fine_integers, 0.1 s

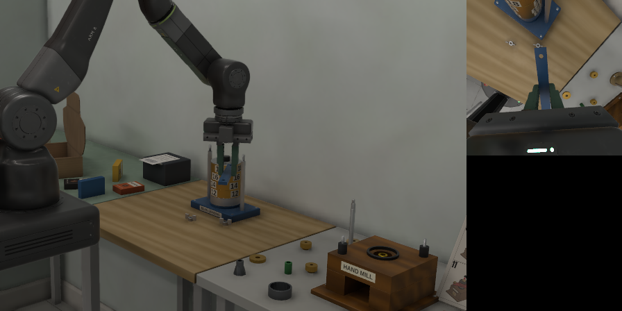R 506 -151 170, 0 -1 -100, 64 -77 0, 20. Base. Camera -674 -1419 658, 66 70 -25, 73 -68 3
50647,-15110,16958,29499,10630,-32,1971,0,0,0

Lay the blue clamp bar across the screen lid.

54149,-11259,18171,28251,13820,-22,0,-8,-5,0
